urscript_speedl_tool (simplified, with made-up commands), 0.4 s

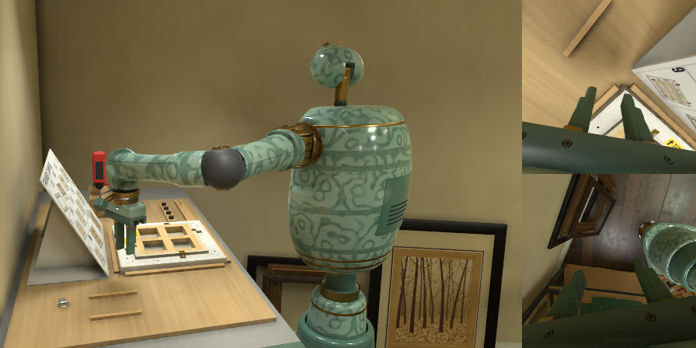R 259 407 1966, 0 100 1, 66 0 -75, 64. L -318 467 1149, -1 100 1, -77 -1 64, 34. Base. Camera 1450, 1 22 98, 100 -5 0

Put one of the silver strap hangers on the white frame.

right: speedl(in_tool([0.000, 0.000, 0.000, 0.00, 0.00, 0.00]), a=5)
right: rq_move(107)
left: speedl(in_tool([0.122, -0.033, 0.037, 0.00, 0.00, -1.57]), a=5)
left: rq_move(177)
set_base([0.000, 0.000, 0.000])
